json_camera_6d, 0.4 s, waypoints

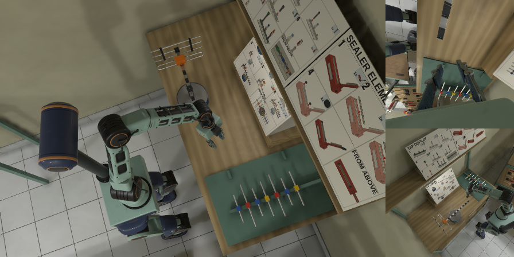R 110 54 1642, 27 44 86, 64 -75 18, 44. Base. Camera 1782, -11 -31 -94
{"arm": {"position": [0.110, 0.054, 1.642], "rotation": [-0.718, -0.500, 0.484, 0.640, -0.748, 0.177], "gripper": 0.044}, "base": [0.000, 0.000, 0.000]}

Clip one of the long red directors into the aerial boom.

{"arm": {"position": [0.175, 0.185, 1.623], "rotation": [-0.464, -0.688, 0.558, 0.855, -0.511, 0.081], "gripper": 0.044}, "base": [0.000, 0.000, 0.000]}
